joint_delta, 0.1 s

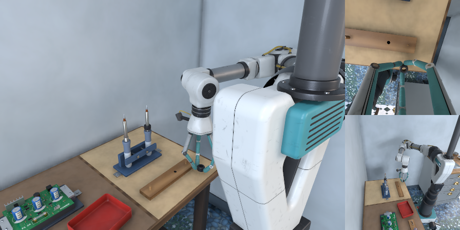R joints 87 52 -93 129 -100 86 0, 350 -137 41, 0 0 -100, -21 -98 0, 19, tips 0 -7 200, 10 5 200, -26 15 199. Torso joints 294. Base. Camera -129 336 564, 72 -54 -44, -60 -80 1

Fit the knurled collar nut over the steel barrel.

R544455532464565534384496t500502499i498499499m502499500 B500500500
